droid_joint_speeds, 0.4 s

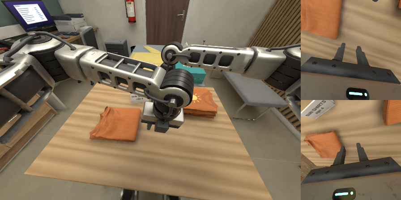R joints 91 25 -92 94 -79 80 73, 429 -30 123, -10 19 -98, -10 -98 -18, 34. L joints 95 5 -95 114 -92 96 -77, 303 -17 121, 14 16 -98, -8 -98 -17, 35. Torso joints 376. Base. Head 0 46. Camera 121 0 451, 70 0 -72, 0 -100 0

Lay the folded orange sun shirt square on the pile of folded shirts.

[-0.03, -0.19, -0.01, -0.17, -0.02, -0.02, 0.03, 0.52, -0.01, 0.20, -0.04, 0.16, -0.05, -0.03, -0.04, 0.53, 0.000, 0.000, 0.000, 0.000, 0.00, 0.00]
